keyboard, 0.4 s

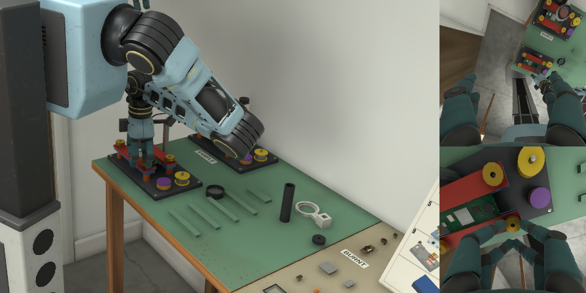R -153 690 1254, 0 100 0, 31 0 -95, 19, tips 19 -17 130, 19 18 131, -19 5 130, -19 -5 130. L -232 321 1450, 0 100 0, 86 0 -50, 112, tips 19 66 131, 19 -66 131, -19 -66 131, -19 66 131. Base. Camera 759, 4 45 89, 100 -8 0

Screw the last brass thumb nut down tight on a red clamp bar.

R> d6 w15 e49 x15
